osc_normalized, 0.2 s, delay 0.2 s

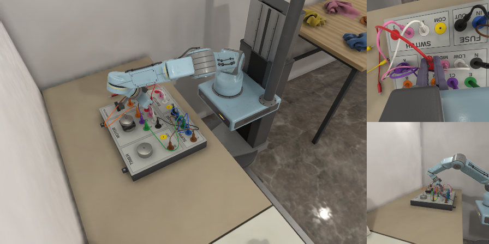R 515 12 104, -59 -6 -80, -9 100 -1, 10. Base. Camera 797 848 918, -32 -59 -74, -87 49 -2

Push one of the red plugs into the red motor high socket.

[0.033, -0.013, -0.004, -0.002, 0.026, -0.027, 1.00, 0.000, 0.000, 0.000]
